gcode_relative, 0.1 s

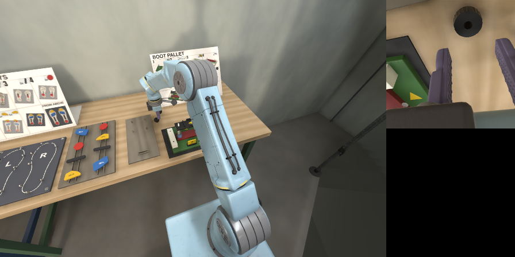R 638 132 914, 0 0 -100, 100 0 0, 41. Camera 15 157 1448, 65 -23 -73, -34 -94 0

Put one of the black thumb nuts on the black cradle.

G91 G1 X1.8 Y3.8 Z-2.8
